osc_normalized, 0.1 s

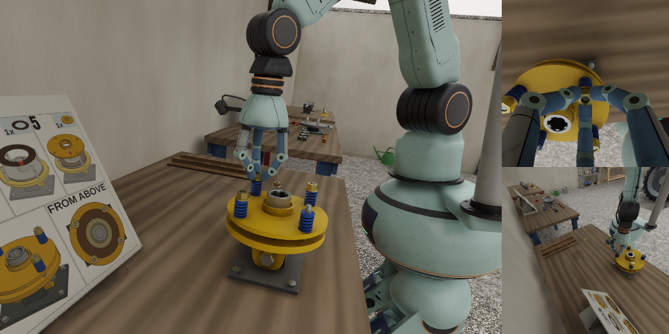R 332 260 973, -1 0 -100, -62 -78 1, 12, tips 0 -14 146, 12 7 145, -12 7 146. Base. Camera 230 812 1145, 20 -94 -28, -97 -24 11

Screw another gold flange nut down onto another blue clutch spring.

[0.000, 0.000, 0.000, 0.000, 0.000, 0.000, 0.80, 0.000, -0.017, 0.004, 0.020, 0.010, 0.004, -0.020, 0.013, 0.004, 0.000, 0.000, 0.000]
